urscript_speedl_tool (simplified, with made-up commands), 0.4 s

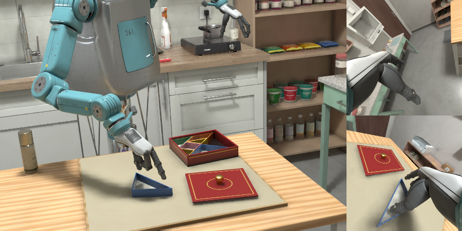R -107 568 1235, 16 98 14, 65 0 -76, 58, tips 16 -1 125, 21 108 123, 6 36 73. L 251 318 2080, 0 100 0, -88 0 48, 96, tips 15 12 123, 21 -106 124, 4 -106 125. Base. Camera 641, -2 31 95, 100 6 0

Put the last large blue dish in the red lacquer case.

right: speedl(in_tool([0.000, 0.000, 0.000, 0.00, 0.00, 0.00]), a=5)
right: rq_move(111)
right: set_thumb([-0.002, 0.004, 0.001])
right: set_index([0.002, -0.001, -0.001])
right: set_middle([0.000, 0.000, 0.000])
left: speedl(in_tool([0.000, 0.000, 0.000, 0.00, 0.00, 0.00]), a=5)
left: rq_move(0)
left: set_thumb([0.000, 0.000, 0.000])
left: set_index([0.000, 0.000, 0.000])
left: set_middle([0.000, 0.000, 0.000])
set_base([0.000, 0.000, 0.000])
